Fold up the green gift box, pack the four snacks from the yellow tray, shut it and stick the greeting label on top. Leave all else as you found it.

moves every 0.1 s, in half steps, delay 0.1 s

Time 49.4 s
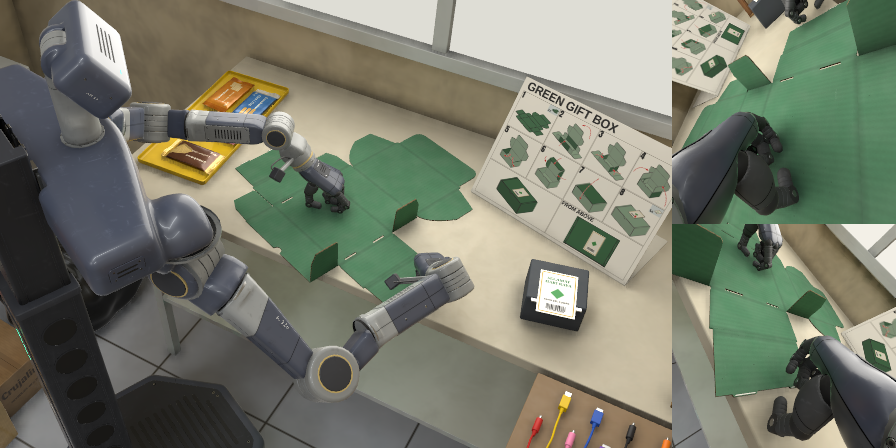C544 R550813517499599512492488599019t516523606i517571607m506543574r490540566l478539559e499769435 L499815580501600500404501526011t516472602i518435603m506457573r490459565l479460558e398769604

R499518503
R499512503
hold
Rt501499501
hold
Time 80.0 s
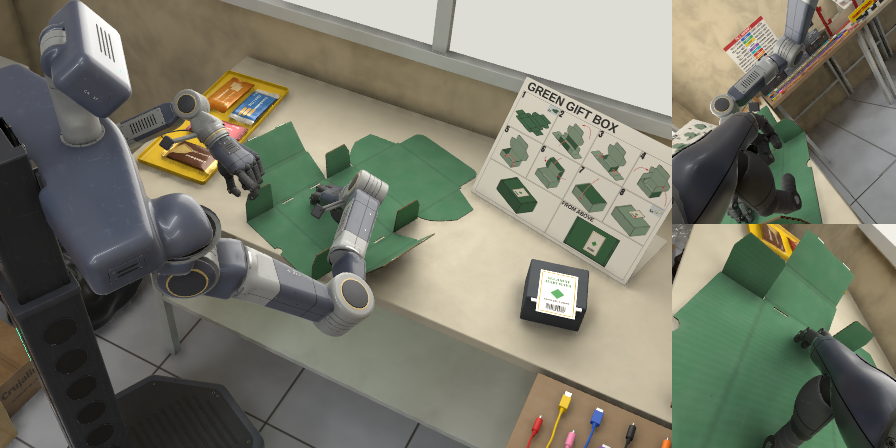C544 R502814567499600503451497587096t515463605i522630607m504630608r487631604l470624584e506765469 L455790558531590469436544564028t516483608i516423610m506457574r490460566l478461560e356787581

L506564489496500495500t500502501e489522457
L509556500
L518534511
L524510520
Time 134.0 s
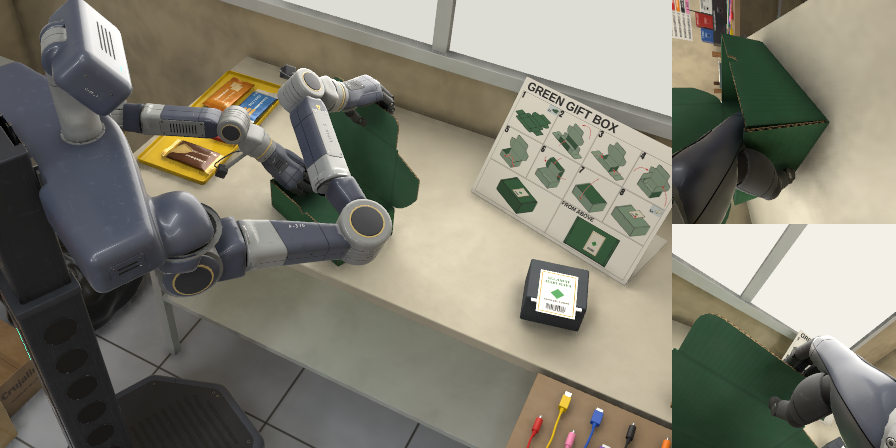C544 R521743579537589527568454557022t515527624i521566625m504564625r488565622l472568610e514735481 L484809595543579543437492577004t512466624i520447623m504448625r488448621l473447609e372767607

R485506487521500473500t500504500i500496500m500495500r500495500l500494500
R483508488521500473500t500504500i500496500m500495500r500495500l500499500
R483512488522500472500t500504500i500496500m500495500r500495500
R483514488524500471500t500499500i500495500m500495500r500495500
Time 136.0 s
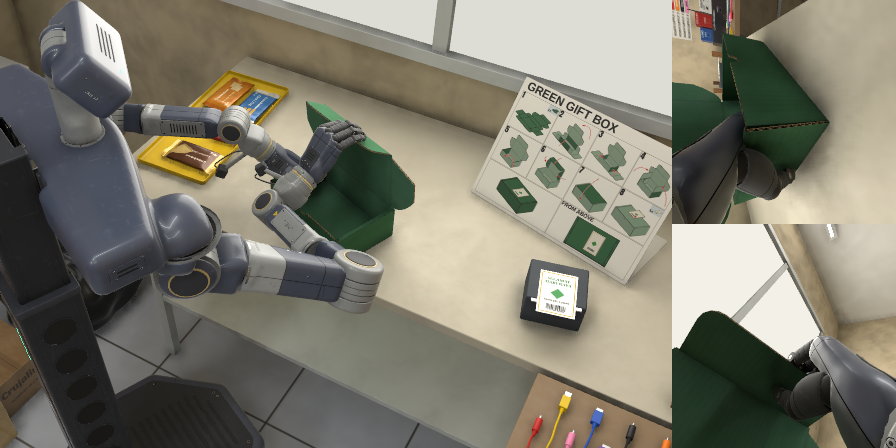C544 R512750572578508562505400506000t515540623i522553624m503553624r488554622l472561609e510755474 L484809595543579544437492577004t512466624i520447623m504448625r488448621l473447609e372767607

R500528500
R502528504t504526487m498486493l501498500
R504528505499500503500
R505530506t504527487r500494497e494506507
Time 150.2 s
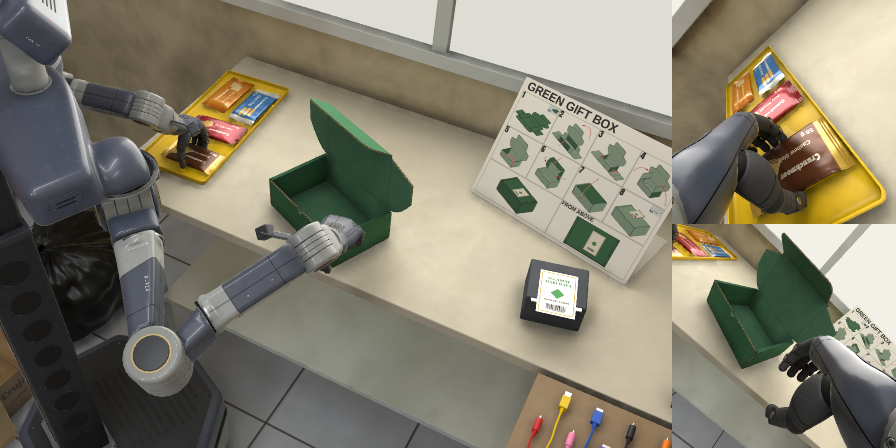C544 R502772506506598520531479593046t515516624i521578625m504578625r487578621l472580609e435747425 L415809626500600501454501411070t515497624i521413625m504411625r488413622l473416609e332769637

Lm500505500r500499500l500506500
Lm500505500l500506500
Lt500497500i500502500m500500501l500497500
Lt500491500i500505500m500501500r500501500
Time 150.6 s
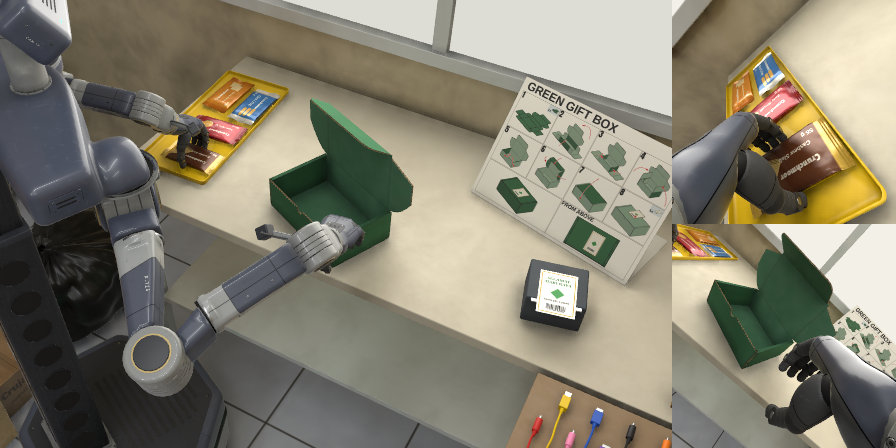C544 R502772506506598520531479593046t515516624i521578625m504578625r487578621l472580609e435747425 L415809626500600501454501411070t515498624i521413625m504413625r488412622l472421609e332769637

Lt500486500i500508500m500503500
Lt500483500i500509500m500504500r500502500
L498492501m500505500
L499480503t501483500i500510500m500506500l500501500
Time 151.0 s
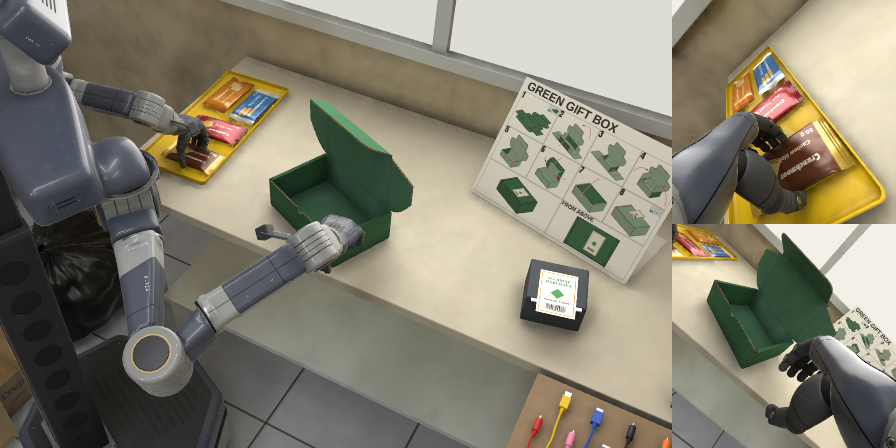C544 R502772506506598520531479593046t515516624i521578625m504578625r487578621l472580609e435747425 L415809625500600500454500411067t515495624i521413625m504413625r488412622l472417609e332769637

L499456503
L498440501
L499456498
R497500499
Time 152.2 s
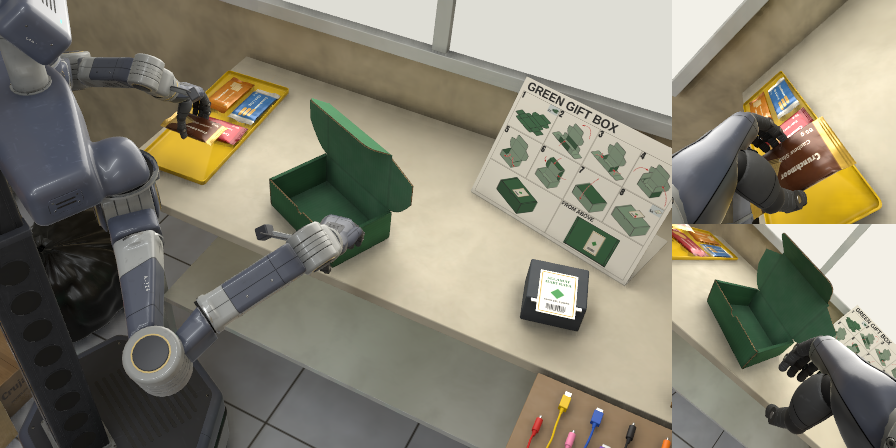C544 R502772506506598520531479593046t515516624i521578625m504578625r487578621l472580609e435747425 L422782624500600500450500413067t516496624i521414625m504413625r488413622l472418609e350756647

L545470426500514500500e600408522
L548488417500514500500e604414505
L555498420500514500500e605416489
L566502428500514500500e598418479
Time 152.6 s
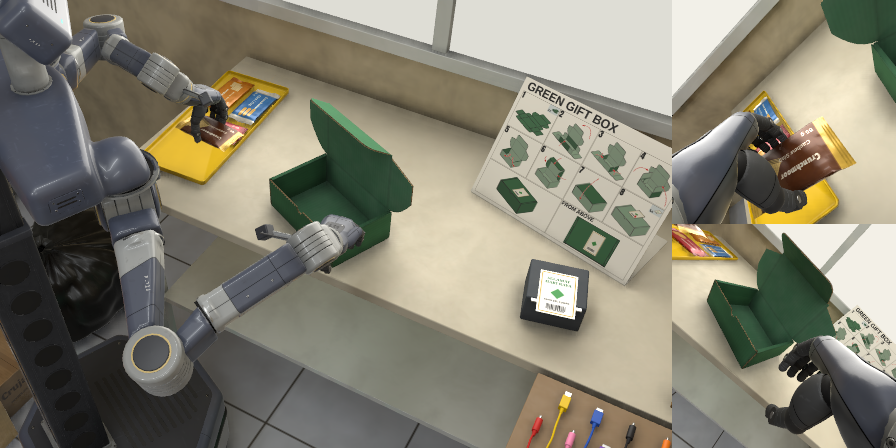C544 R502772506507598520531479593046t515516624i521578625m504578625r487578621l472580609e435746425 L433778607500600501441500419067t516496624i521414625m504413625r488413622l472418609e373737649

L577504438497512499500e589434468
Re501494497 L583502446497512499500t499484500r500502500e576470461
L585502450499512498500e572494456
L585504450499512498500e568502451
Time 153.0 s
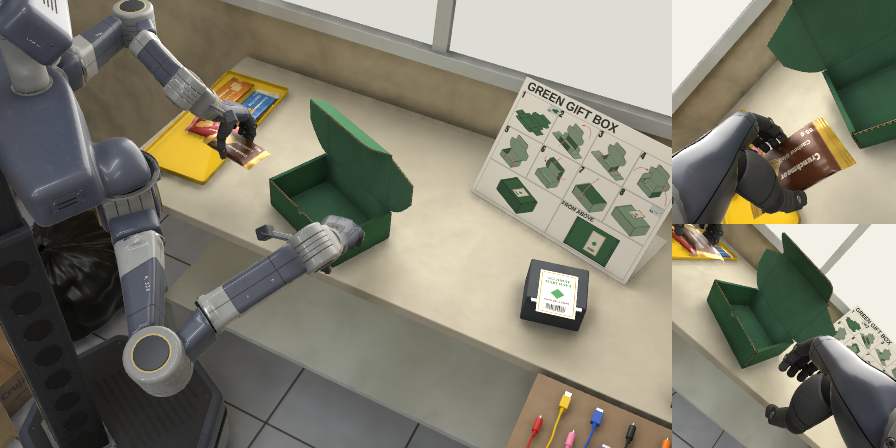C544 R502772506506598520531479593046t515516624i521578625m504578625r487578621l472580609e435746425 L452779594500600500434500425067t515496624i521414625m504413625r488413622l472418609e392728640

L586504452499512498500e563502449
L587504454499512498500e557504447
L587504454499512498500e556502444
L587504454501512497500e553512438
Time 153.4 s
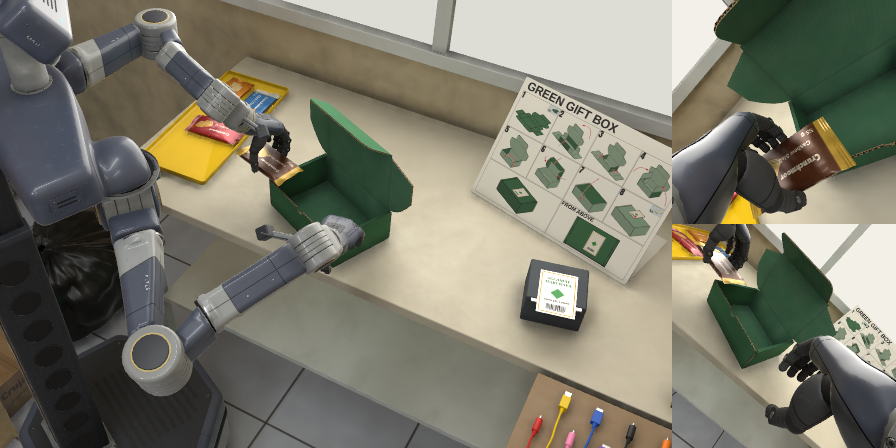C544 R502772506506598520531479593046t515516624i521578625m504578625r487578621l472580609e434746425 L471780584499600500428499431067t515496624i521414625m504413625r488413622l472418609e405728629

L587504454501512497500
L587504454499512498500
L585510455500512500500
L576522461502510499500
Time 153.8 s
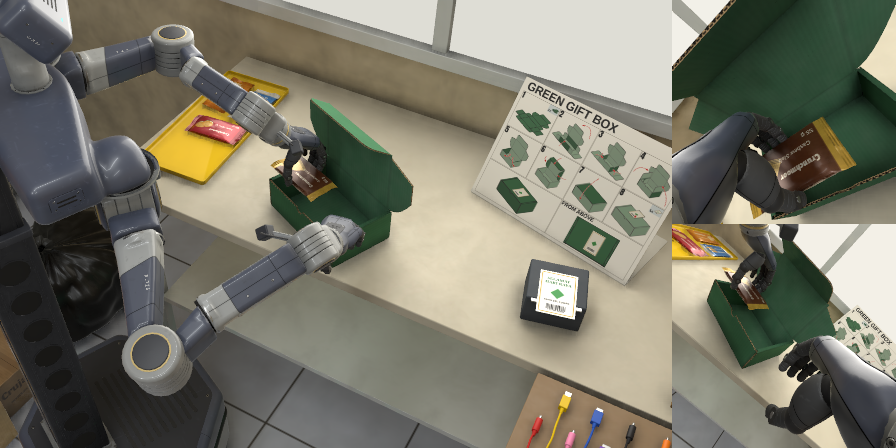C544 R502772506506598520531479593046t515516624i521578625m504578625r487578621l472580609e434745425 L491782573499600500422499437067t515496624i521414625m504413625r488413622l472418609e416731614

L563540469501508497500
L537562485e512526464
L513580499t501483500e501532484
L501588506
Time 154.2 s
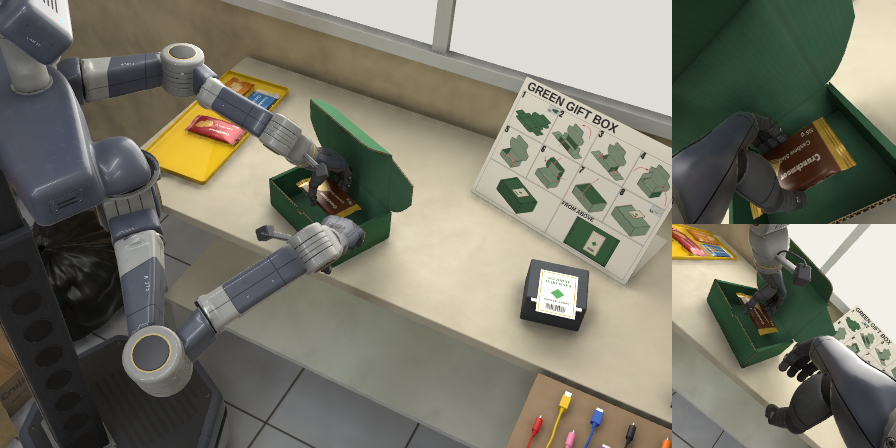C544 R502772506506598520531479593046t515516624i521578625m504578625r487578621l472580609e434746425 L501794569499600500420500440067t515496624i521414625m504413625r488413622l472418609e420736605

L499586507
L497566503
L496540502
L498516501
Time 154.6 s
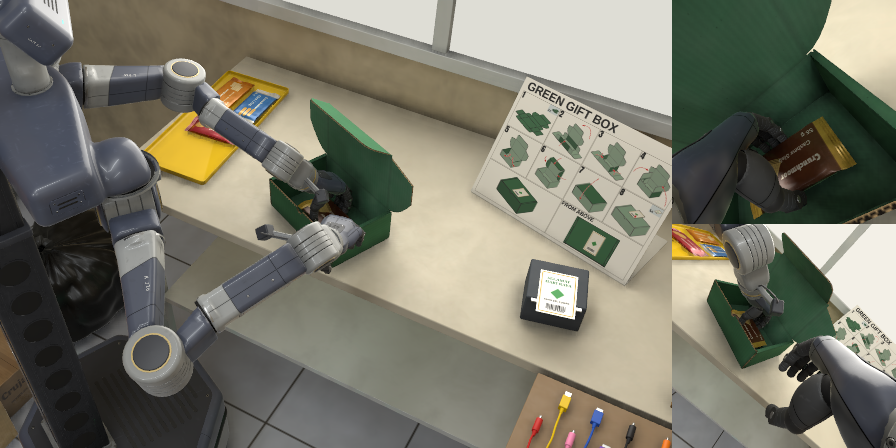C544 R502772506506598520531479593046t515516624i521578625m504578625r487578621l472580609e435746425 L501809569500600500420500440067t515496625i521414625m504413625r488413622l472418609e419744603

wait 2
L496498502
hold
L496498502
L495498503
hold
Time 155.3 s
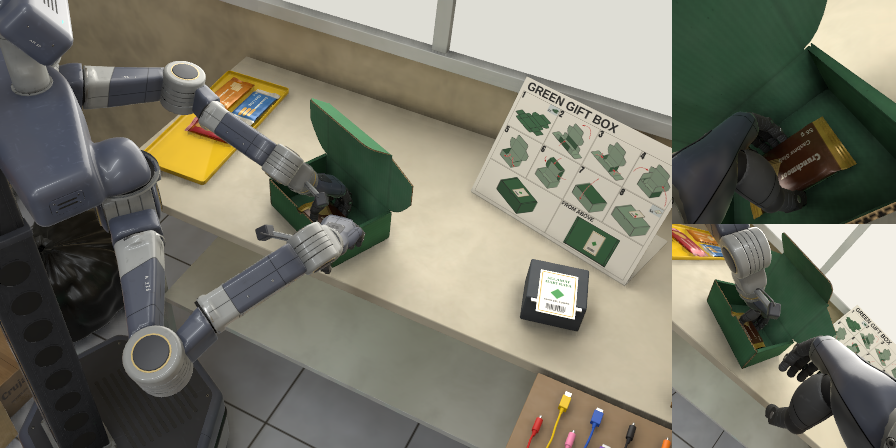C544 R502772506506598520531479593046t515516624i521578625m504578625r487578621l472580609e435746425 L501809570500600500420500440067t515496625i521414625m504413625r488413622l472418609e419744603

hold
L498498501
hold
Lt500492500i500505500m500503500r500501500
Lt499500500i500501500m500501500r500501500
Lt500501500i500498500m500498500r500498500l500498500
Lt500502500i500497500m500497500r500497500l500497500
Lt500503500i500496500m500496500r500495500l500497500
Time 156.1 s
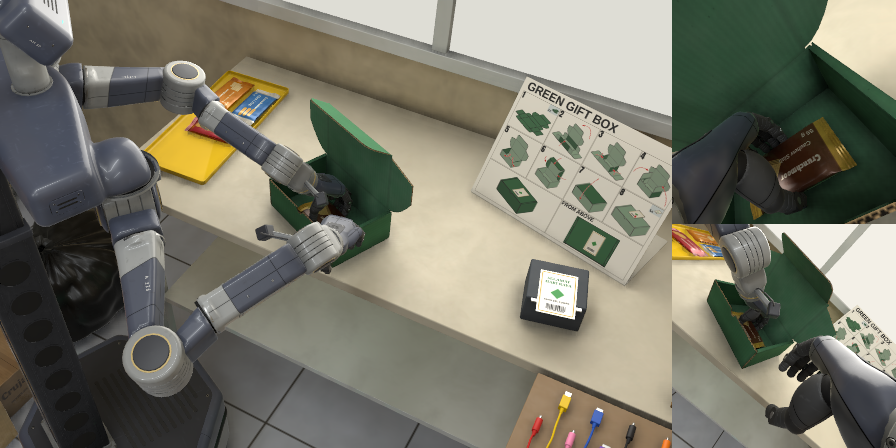C544 R502772506506598520531479593046t515516624i521578625m504578625r487578621l472580609e435746425 L501809570500600500420500440071t515498624i521412625m504412625r488412622l472416609e419744603

Lt500507500i500491500m500492500r500491500l501493499
Lt500505500l500489498
Lt500502500l500491498
hold
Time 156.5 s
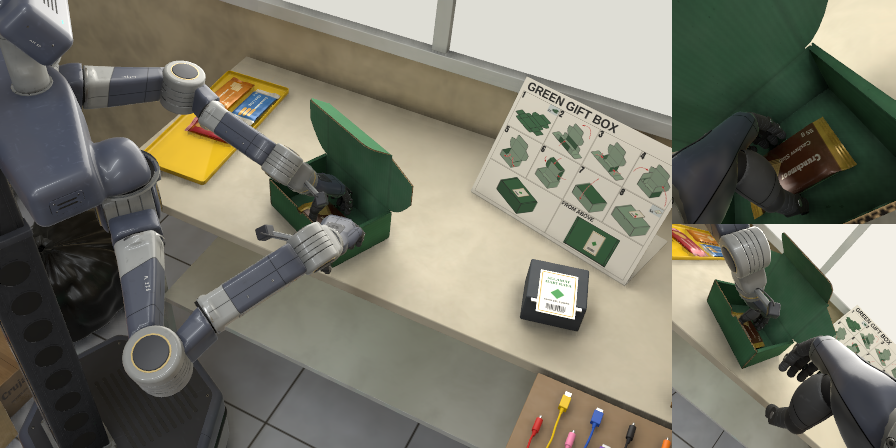C544 R502772506506598520531479593046t515516624i521578625m504578625r487578621l472580609e435746425 L501809570500600500420500440085t515504624i521404625m504404625r487403622l472406607e419744603

Ll500497499
L498490501
L498476501
L496454500e503474507
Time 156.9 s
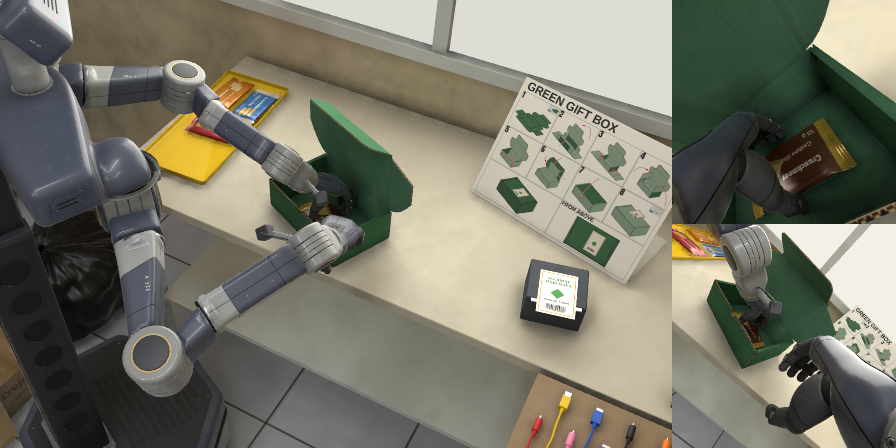C544 R502772506506598520531479593046t515516624i521578625m504578625r487578621l472580609e435746425 L501807570500600500420500440085t515504624i521403625m504404625r487402622l472402606e419743604

L495430498e504464509
L495416498e502460510
L493414499e503460507
L483422512e499460518
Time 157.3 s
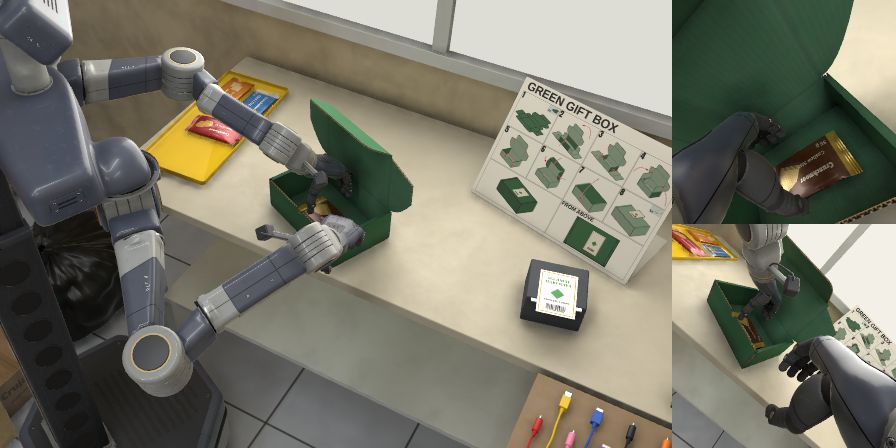C544 R502772506506598520531479593046t515516624i521578625m504578625r487578621l472580609e434746425 L500791569500600500420500440085t515504624i521403625m504404625r487402622l472402606e419735606

L466438531500496500500
L450458549500492500500
L438478561498488501500
L431490569498488501500e456498571
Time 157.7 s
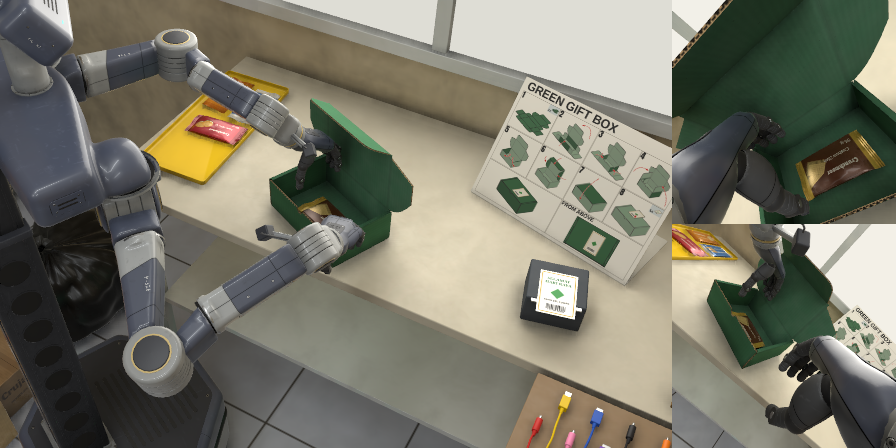C544 R502772506506598520531479593046t515516624i521578625m504578625r487578621l472580609e435746425 L491781579501600500423500436085t515504624i521403625m504404625r488402622l472402606e414731618

L430494572501488502500e452494568
L430496572501488502500e450496563
L431496569500488500500
L431494569500488500500
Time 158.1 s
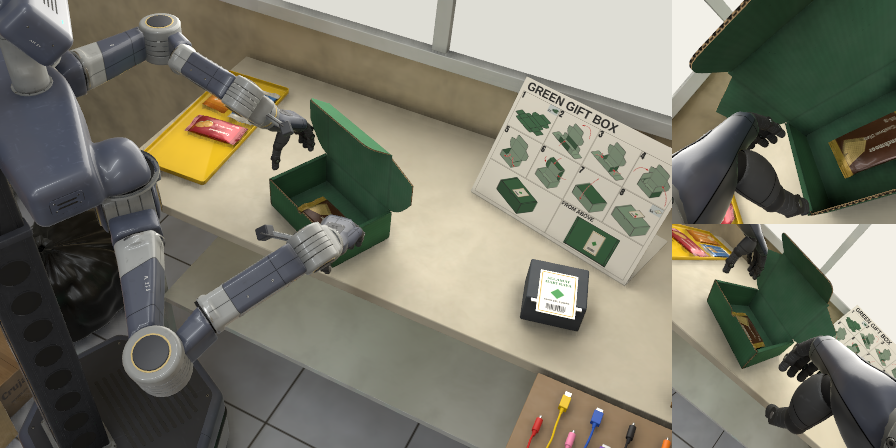C544 R502772506506598520531479593046t515516624i521578625m504578625r487578621l472580609e435746425 L476780594501600500429501429085t515504624i521403625m504404625r488402622l472402606e402730633

L430496572501488502500e436504553
L430496572499488503500e431498551
L431494571498488501500e429496546
L434494572500488500500e428498540
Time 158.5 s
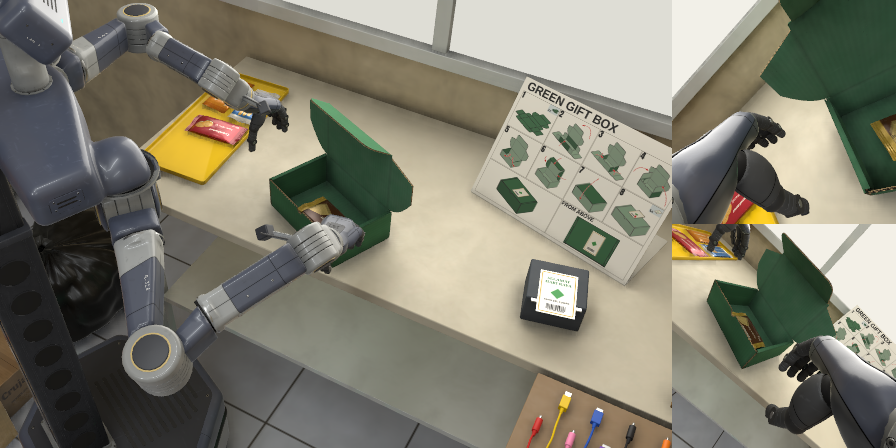C544 R502772506506598520531479593046t515516624i521578625m504578625r487578621l472580609e434746425 L461779609500600500436500423085t515504624i521403625m504404625r488402622l472402606e386730644

L434494572501488502500e423500538
L435496574501488502500e420500532
L438496577500486500500e419500526
L442498579500486500500e421500519
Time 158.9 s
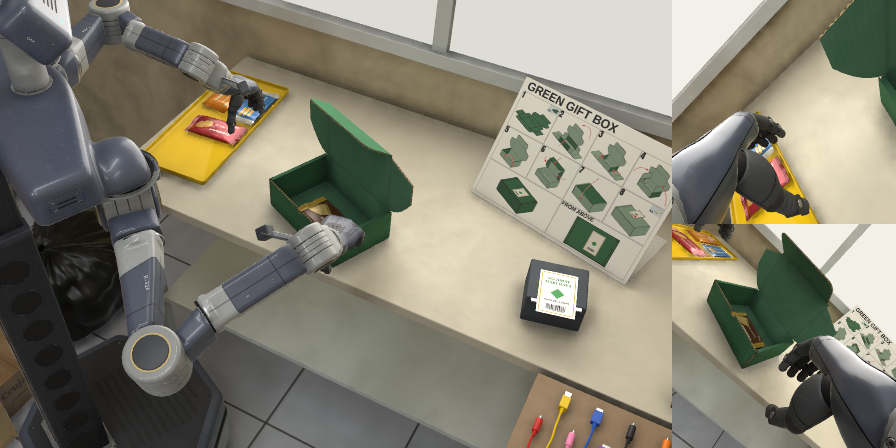C544 R502772506506598520531479593046t515516624i521578625m504578625r487578621l472580609e435746425 L447778626500600500444500417085t515504624i521403625m504404625r488402622l472402606e368730651

L445500580501486502500e420498517
L445506580500486500500e423500509
L444514579500486500500
L443524572500486500500
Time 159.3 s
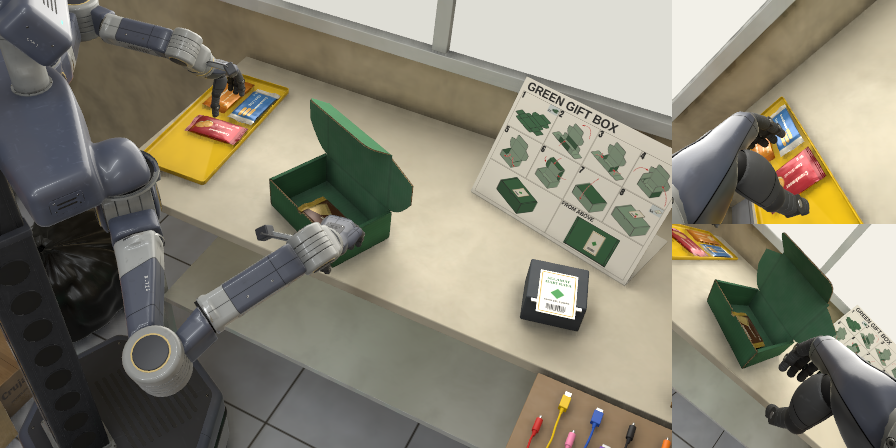C544 R502772506506598520531479593046t515516624i521578625m504578625r487578621l472580609e435746425 L435779643500600500453500412085t515504624i521403625m504404625r488402622l472402606e350731653

L441542564500486500500
L455536545500490500500e451512494
L478518519e479502497
L495502503502498499500
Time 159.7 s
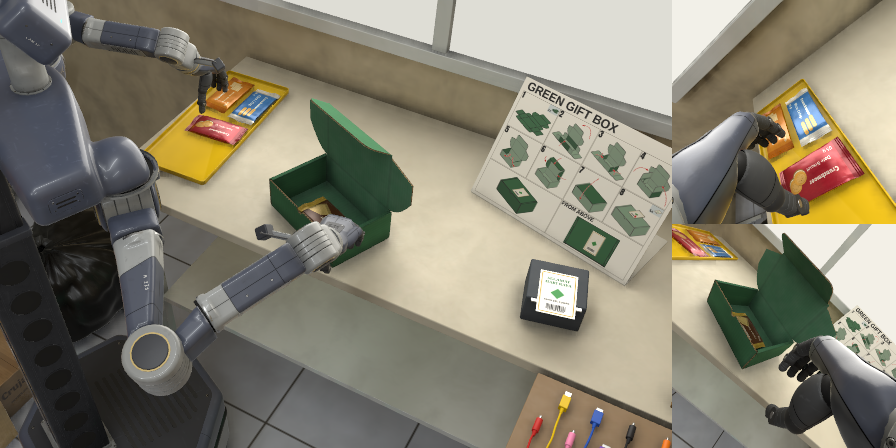C544 R502772506506598520531479593046t515516624i521578625m504578625r487578621l472580609e435746425 L426786653500600499459499409085t515504624i521403625m504404625r488402622l472402606e339734652

hold
hold
L500526500t500498500i500502500m500501500r500503500l500503501
L500554500t500493501i500504501m500502500
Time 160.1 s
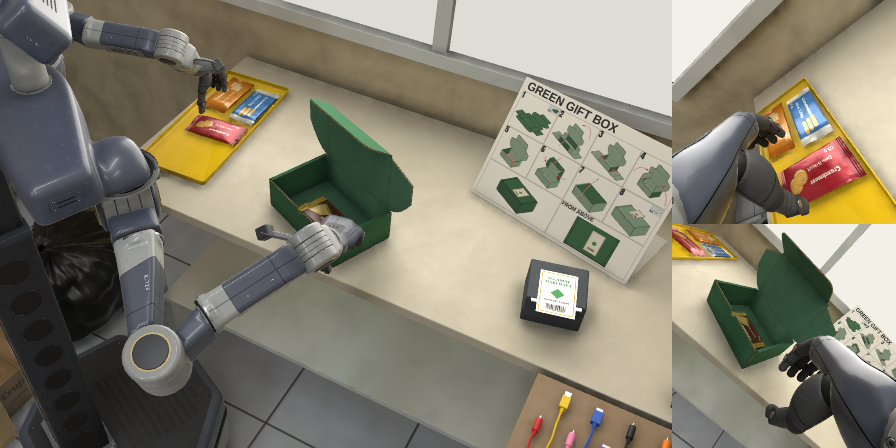C544 R502772506506598520531479593046t515516624i521578625m504578625r487578621l472580609e435746425 L426788653500600500460500408084t515503624i521404625m504404625r488403622l472403606e339736652

L500564500t500498500i500501500m500501500e505530496
L500560500t500493501i500504501m500503500e506526495
L499556498500500500500t501500500i500499500m500501500e504530494
L499552498t500494500i500503500m500502500e504526494
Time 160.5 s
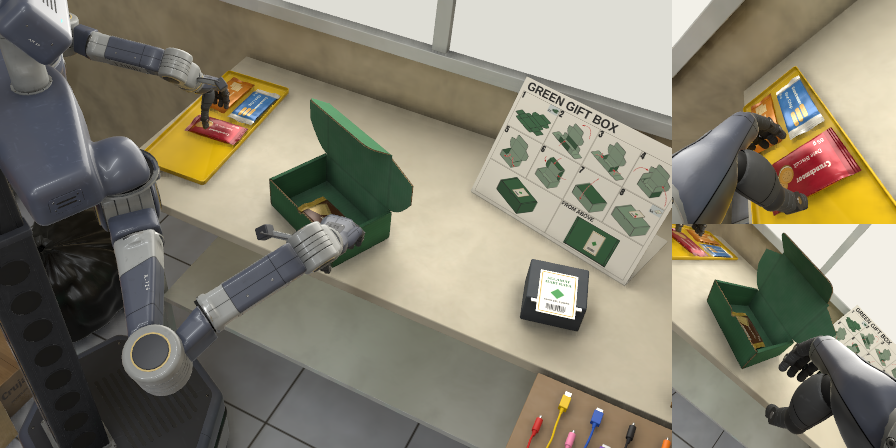C544 R502772506506598520531479593046t515516624i521578625m504578625r487578621l472580609e435746425 L426802653500600500460500409075t515497625i521407626m504406625r488405622l472405607e340742651

L497546499t500501500i500499500e504524494
L497536499t500495500i500503500m500502500e502520495
L498520501t500505499i500498499m500499500l501502501e501510497
L498506501
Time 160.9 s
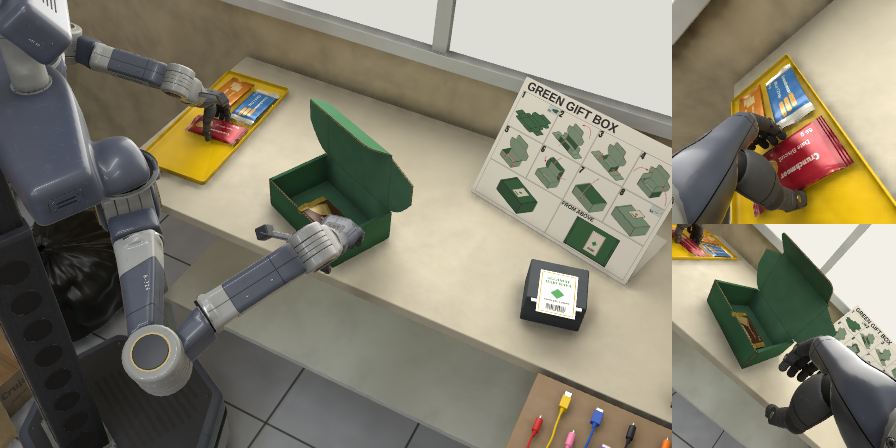C544 R502772506506598520531479593046t515516624i521578625m504578625r487578621l472580609e435746425 L426809653500600500460500408073t515496625i521408626m504408625r488405622l472405607e340746650

Lt500505499
Lm501497501l500499500
Lt500495500i500506500m500504500r500504500l500508502
Lt500494500i500507500m500505500r500505500l500509502
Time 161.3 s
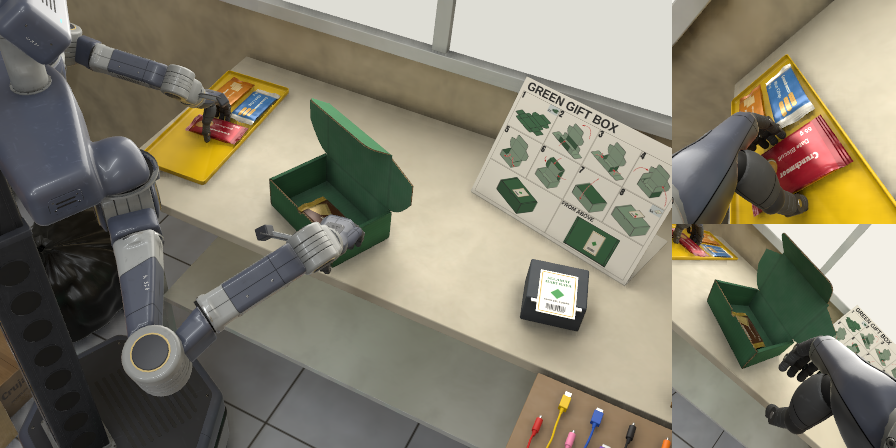C544 R502772506506598520531479593046t515516624i521578625m504578625r487578621l472580609e435746425 L426809653500600501460501408077t515500624i521407625m504408625r488406622l473408608e340746650

Lt500494500i500507500r500505500l500504501
Lt500494500i500506500m500505500r500505500l500504500
Lt500498501i500502501m500505501r500505500l500504500
Lm500505501r500505500
Lt500499500m500505500r500499500l500504500
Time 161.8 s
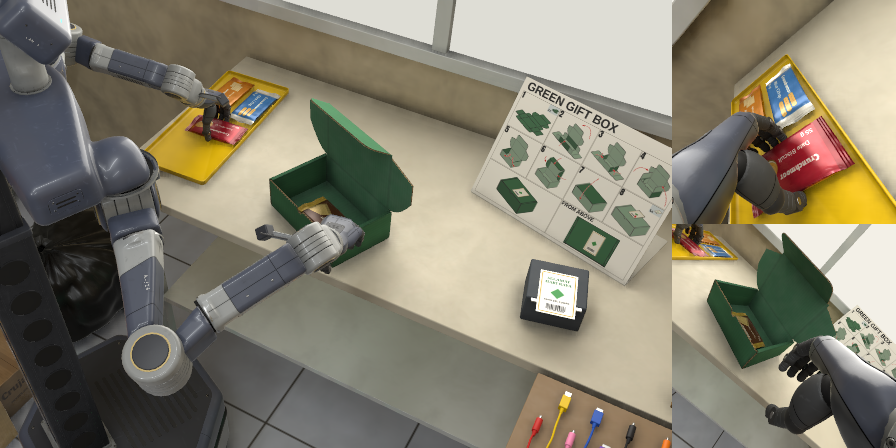C544 R502772506506598520531479593046t515516624i521578625m504578625r487578621l472580609e435746425 L427809653500600501460501408070t515498625i521413626m504413625r488413622l473418609e340746650

Lt500500499i500499500m500505500l500504500
Lt500499500m501500500r500500499l500497500
Lt500493501i500502500m500501500r500501500
Lt500487501i500505500m500502500r500502500
Lt500484500i500507500m500504500r500502500
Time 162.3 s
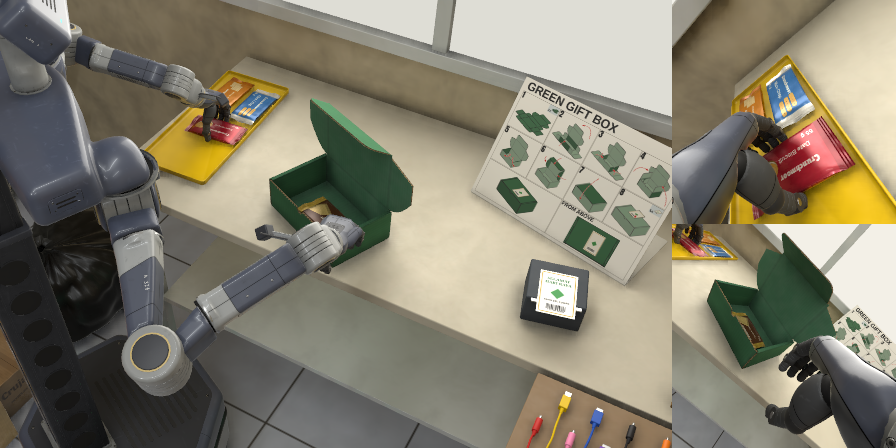C544 R502772506506598520531479593046t515516624i521578625m504578625r487578621l472580609e435746425 L426809653500600501460501408070t515497624i521412626m504413625r488413621l473416610e340746650

L497502499
L498494501i500508500m500506500r500503500l500501500
L499480503t500486500i500509500
L499454503
